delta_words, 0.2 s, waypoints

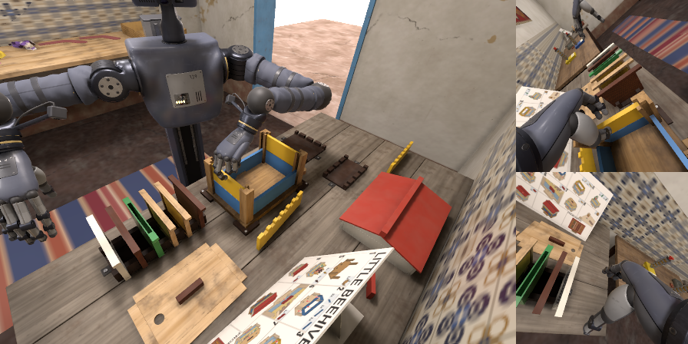R -423 412 309, 0 100 0, 49 0 -87, 96, tips 15 -12 123, 21 106 124, 4 106 125, -13 107 122, -28 104 102. L -70 470 514, -3 100 -4, 69 5 72, 22, tips 15 -29 124, 24 -65 126, 6 -65 125, -10 -40 65, -21 -39 59. Base. Camera 635, 3 67 74, 100 -4 0

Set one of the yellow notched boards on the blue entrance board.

R right 0t500500500 L right 24 up 17 away 9 ccw 3 tipright 1 open 1t500500500i500500500m500501500r500500501l500500500 B500500500
